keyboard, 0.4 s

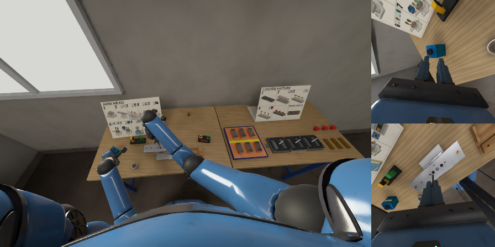R -179 693 391, 0 100 0, 90 -1 -44, 4. L -459 746 315, -40 71 58, 42 71 -57, 22. Base. Camera 889, 0 80 60, 100 0 0

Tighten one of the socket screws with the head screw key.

R> d1 f22 e12 x4
